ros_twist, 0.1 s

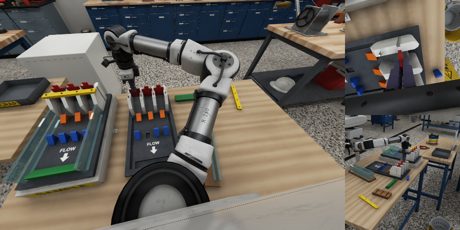R 733 93 137, 0 0 -100, 100 0 0, 4. Base. Head -10 52. Camera 245 -14 508, 61 -11 -78, -18 -98 0

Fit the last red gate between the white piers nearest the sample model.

twist: {linear: {x: 0.002, y: 0.001, z: -0.014}, angular: {x: 0.00, y: 0.00, z: 0.00}}
gripper: {position: 0.000}
cmd_vel: {linear: {x: 0.000, y: 0.000}, angular: {z: 0.00}}
head: {pan: 0.00, tilt: 0.00}
